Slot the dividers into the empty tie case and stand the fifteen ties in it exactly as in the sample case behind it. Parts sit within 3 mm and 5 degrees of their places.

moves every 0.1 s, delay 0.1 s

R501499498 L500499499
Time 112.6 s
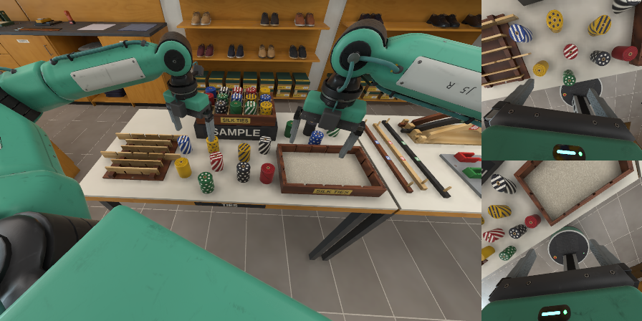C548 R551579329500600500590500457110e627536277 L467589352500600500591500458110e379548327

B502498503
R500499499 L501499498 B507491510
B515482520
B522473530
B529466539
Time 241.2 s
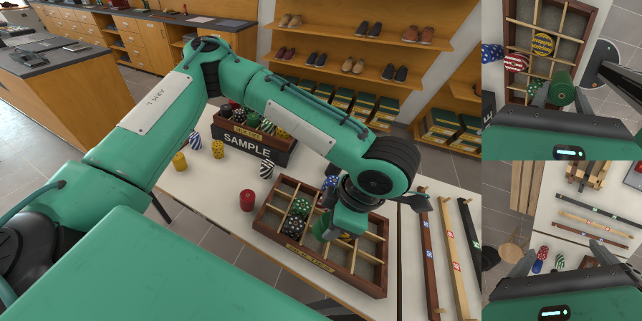C548 R669579329499600500497500400110e654542239 L555607290500600500458500409049e485538348

hold
hold
L500509500
L500520500
L500531500
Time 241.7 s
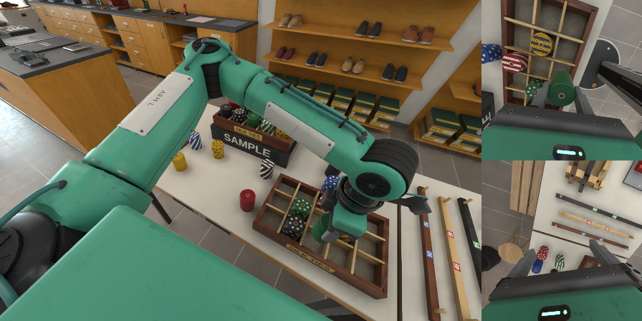C548 R669579329499600500497500400110e655542239 L555608290500600500458500409049e485540348

L500536500501499500500
L499534500e506518500
L499526499e504513500
L498518499
L498512500
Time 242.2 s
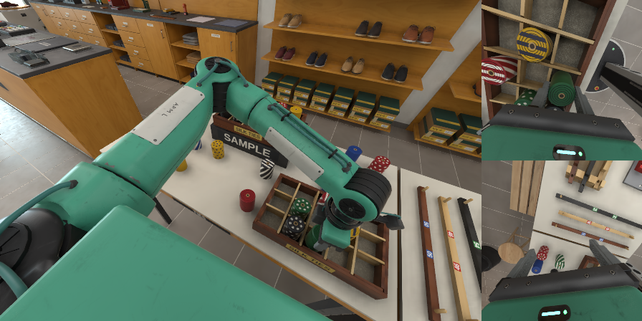C548 R669579329499600500497500400110e654542238 L556626290499600500459500409049e488549348

hold
L499501500
hold
hold
L499500499500500500521
hold
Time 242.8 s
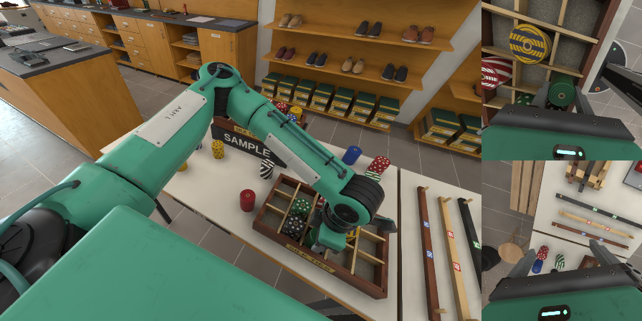C548 R669579329500600500497500400110e655542239 L555629290499600501459500409049e489551348

hold
hold
L499493500
L499483500
L495472502
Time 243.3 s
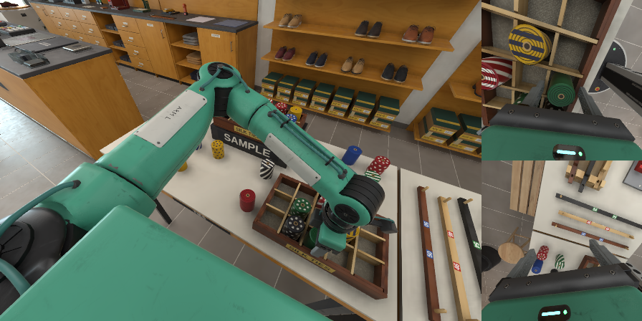C548 R669579329499600500497500400110e655542238 L556628290499600500459500409070e488550348

L489462505
L477464514e469478509
L461475526500501500500e450484514
L449487534e436494516
L445494537500501500500e428500514
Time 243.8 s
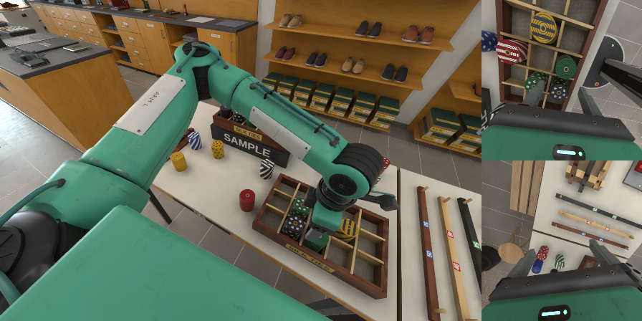C548 R669579329499600500497500400110e654542239 L546612296499600501458500409070e474541352

L445499537500501500500e427502508
L445501537
L448506535
L453516531500501500500
L466522523
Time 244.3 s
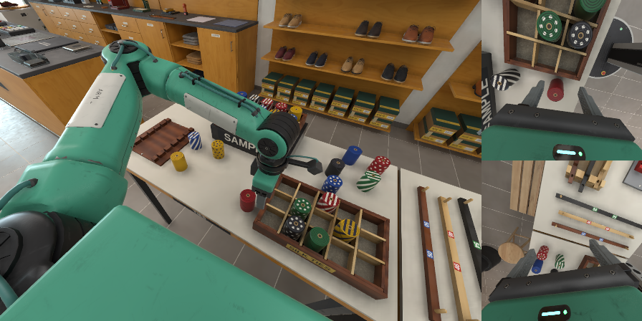C548 R669579329499600500497500400110e655542238 L520611313500600500457500410070e435542354

L482522511
L494516503
hold
L500501500
hold
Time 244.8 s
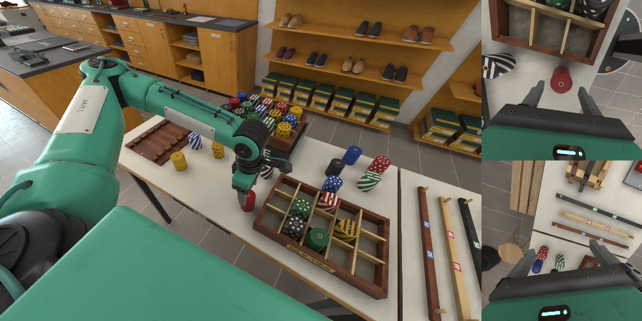C548 R669579329499600500497500400110e655542238 L508621321500600500456500410070e422549353

hold
L499499499
hold
L500499499
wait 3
L499507499
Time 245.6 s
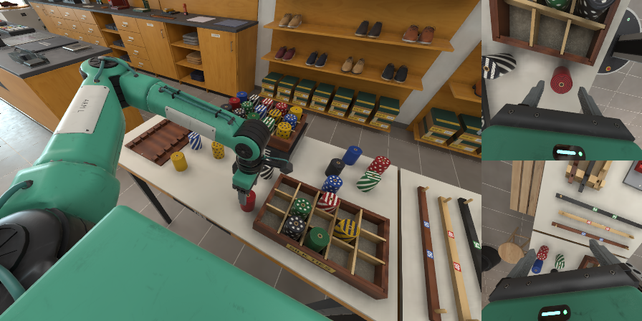C548 R669579329500600500497500400110e655542238 L508621321500600500456500410070e423549353

L499515500e504506501
L499519500
L499519500
L499516499500500500500
L499511499
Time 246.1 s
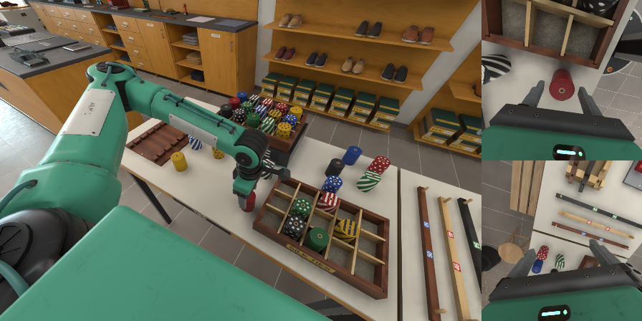C548 R669579329500600500497500400110e655542238 L508629322500600500456500410070e424553353

L499505499
hold
hold
hold
L499499500500500500470
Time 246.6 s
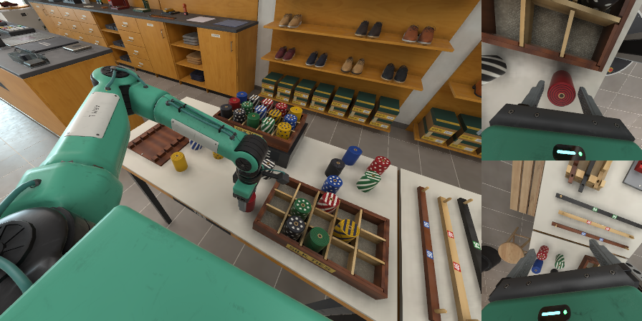C548 R669579329500600500497500400110e655542238 L508632321500600500456500410070e424555354

hold
hold
hold
L499494499
L499483499
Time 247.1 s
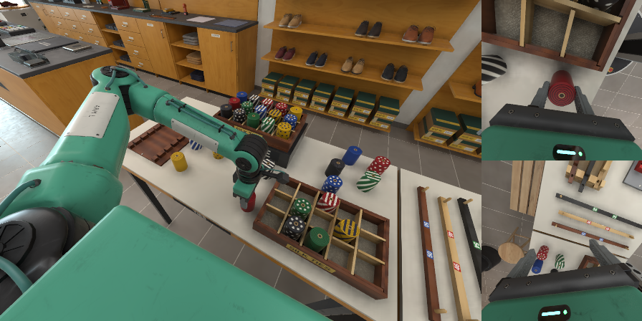C548 R669579329500600500497500400110e655542238 L508632322500600500456500410049e424555354

L501467499500502500500
L504451499500504500500e502472497
L513446498500505500500e512468498
L529452496500506500500
L543469495500507500500
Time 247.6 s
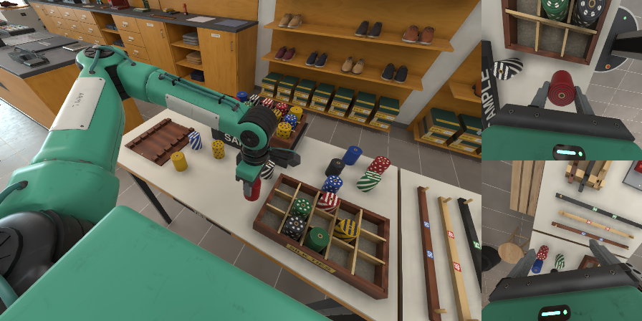C548 R669579329500600500497500400110e655542238 L513610321500600500451500413049e425543353

L551487495500506500500
L546499496500504500500
L531505497e535502501
L515506498500501499500e518502500
L504503499
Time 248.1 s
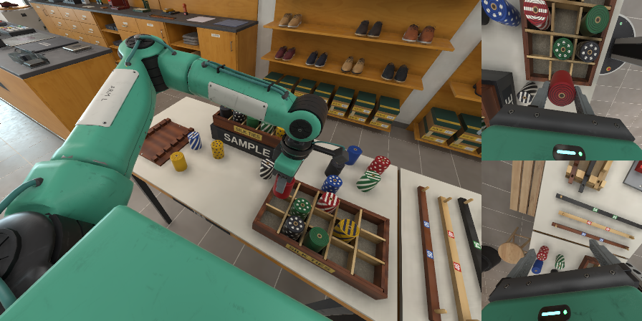C548 R669579329499600500497500400110e654542238 L534606320499600500445499417049e448539355

hold
hold
hold
hold
L499508500
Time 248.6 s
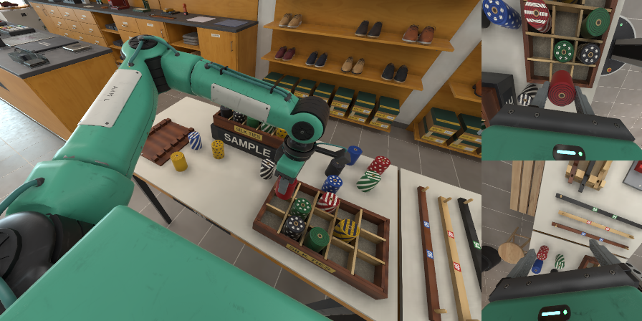C548 R669579329499600500497500400110e655542238 L535607320499600500444499417049e450539355

L498519500501499500500
L498531500501498500500
L499538500
L499534500
L498526500e504514501
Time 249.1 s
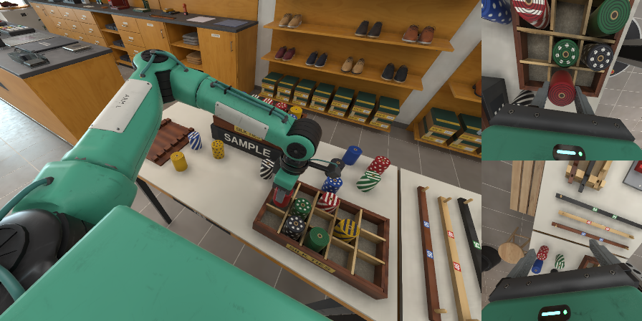C548 R669579329499600500497500400110e655542238 L535622320499600500446500416049e452547356

L498518499e504508500
L499512499
hold
L499501500
hold
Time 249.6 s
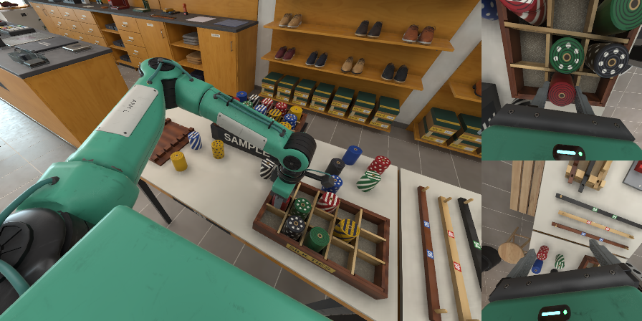C548 R669579329499600500497500400110e655542238 L535629320499600501445500416049e453551356

hold
L499500500500500500521
hold
hold
hold
L498493499
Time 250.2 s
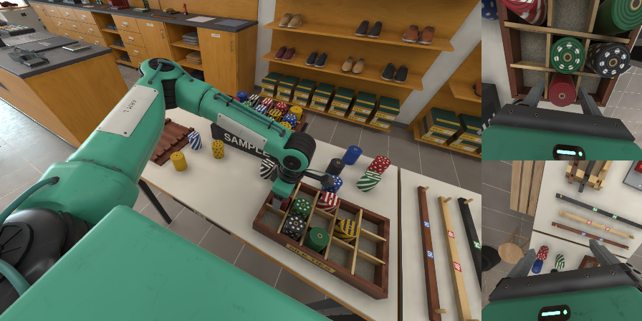C548 R669579329499600500497500400110e655542238 L535629320499600500445500416070e453551356

L498483499
L493474502
L483469507
L468472514
L453480522500501500500e443490495
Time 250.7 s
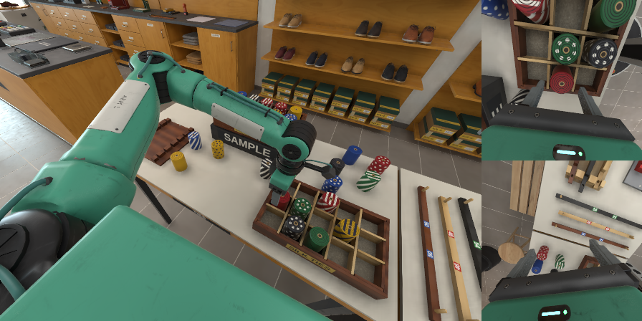C548 R669579329499600500497500400110e655542238 L532619322499600501445500416070e448546356

L443490527500502500500e434496490
L440495528500502500500e430501485
L440498527
L441499528500502500500
L440500528
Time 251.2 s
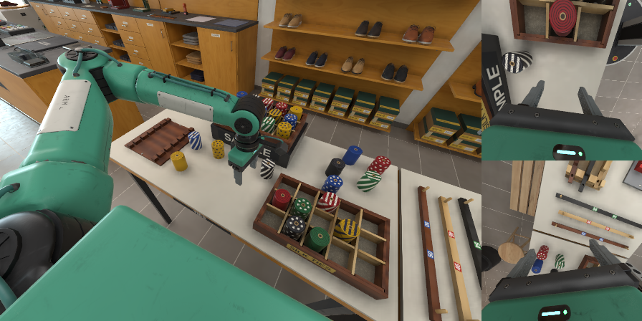C548 R669579329500600500497500400110e655542238 L503614335500600500444500417070e413545349

L440499528500501501500e441508467
L441499528501502501500e448508465
L441499528e453509463
L441500528500501500500
L441501528500501500500
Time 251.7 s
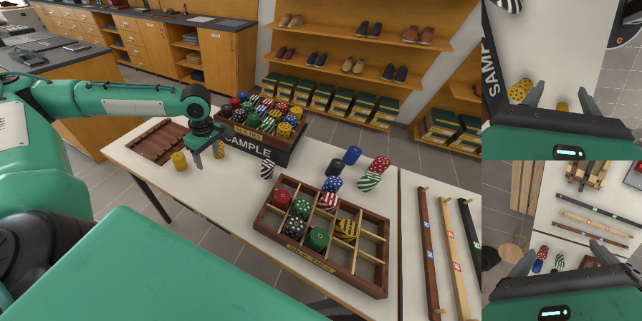C548 R669579329500600500497500400110e655542238 L471614350500600500441500419070e381551329

L443505526500502501500
L447509525
L459513520501501500500
L476515512
L490512505
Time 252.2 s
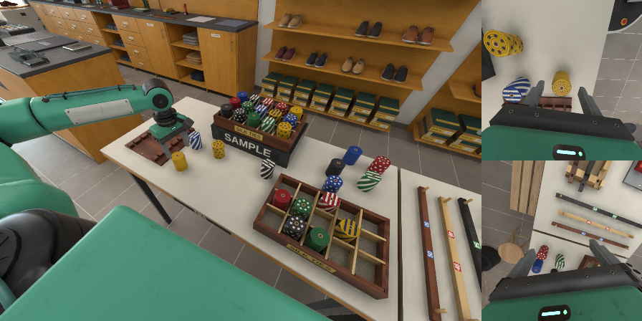C548 R669579329500600500497500400110e655542239 L443618363500600500439500421070e365557311

L497505501
hold
hold
hold
hold
hold
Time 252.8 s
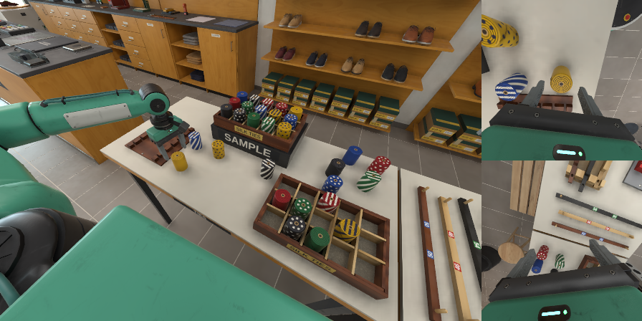C548 R669579329500600500497500400110e655542239 L440621364500600500439500421070e365558310

L501499499
hold
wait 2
L500507499
L500515499
L500519499500500501500
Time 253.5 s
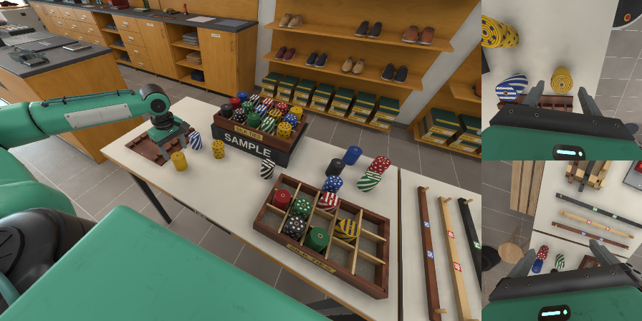C548 R669579329500600500497500400110e655542239 L440622364500600500439500421070e365558310

L500518499
L500515499
L500510499
L500505499
hold
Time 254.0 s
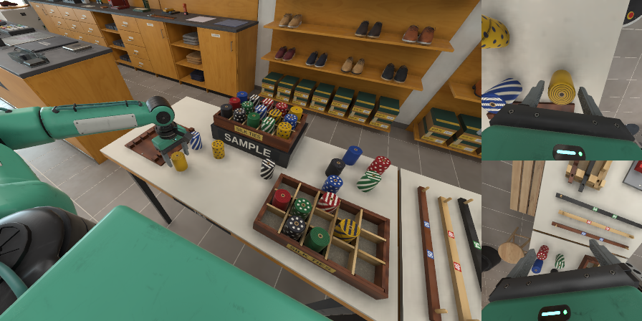C548 R669579329500600500497500400110e655542239 L440631364499600500439500421070e366559312

hold
hold
L500499499500500500470
hold
hold
hold
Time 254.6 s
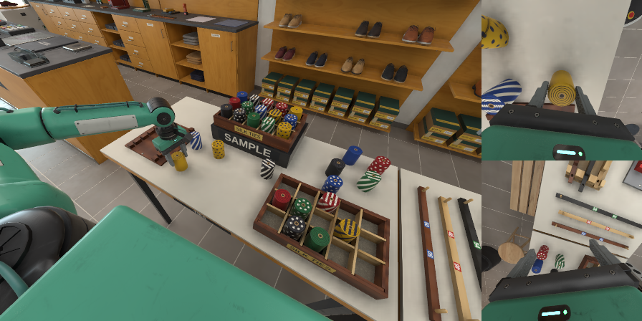C548 R669579329500600500497500400110e655542239 L440632364499600500439500421054e366559312

L500493499
L500484499
L503470497500495500500
L509455495500487500500
L519448491500481500500e508489510
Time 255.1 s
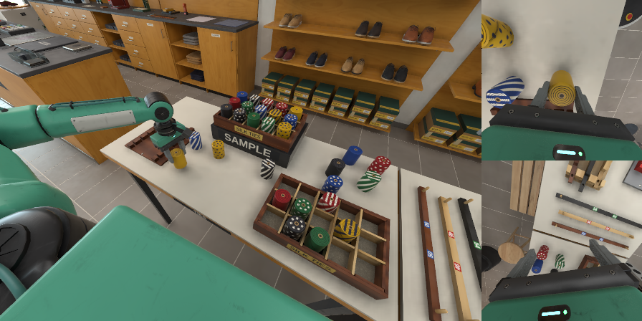C548 R669579329500600500497500400110e655542239 L440628364499600500439500421049e365558311

L531451486500478500500e515484519
L542461482499476500500
L549470478499476500500
L554480476500476500500
L556488475500476499500
